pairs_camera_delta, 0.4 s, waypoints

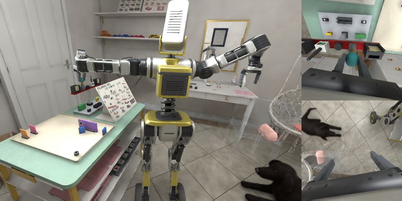R 757 -144 1047, -4 93 37, -100 -2 -6, 110. L -575 -175 1122, -23 87 44, -44 32 -84, 34. Base. Camera 560, 4 -93 -37

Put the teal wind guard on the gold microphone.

L: position x=+0 y=+5 z=+2 grip=-10 | base forward=+0 left=+0 turn_left=+0.0
